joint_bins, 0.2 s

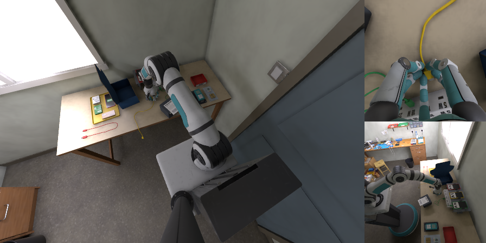R joints -8 60 75 0 44 3, 699 90 864, 1 0 -100, 100 9 1, 22, tips 0 -17 145, 15 -5 144, 15 14 145, -15 13 145, -14 -5 144. Torso joints 766. Base. Camera 1 159 1692, 41 -21 -89, -44 -90 0

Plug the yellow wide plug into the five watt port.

128 128 128 128 128 128 46 128 128 128 129 128 128 127 129 129 128 129 128 127 128 128 128 128 128 128
